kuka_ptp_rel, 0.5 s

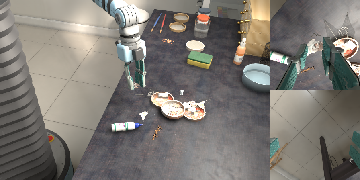R joints 33 0 79 0 -112 0, 454 -212 901, 0 0 -100, 0 100 0, 120. L joints 1 45 86 45 -75 2, 358 455 838, 22 1 -98, -8 100 0, 27. Torso joints 429. Camera 1007 63 1455, -65 39 -65, 50 86 2

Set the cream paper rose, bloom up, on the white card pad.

L: PTP_REL {A1 13.08, A2 1.27, A3 -27.11, A4 4.08, A5 6.06, A6 -20.64}
L: GRIP(23.7)
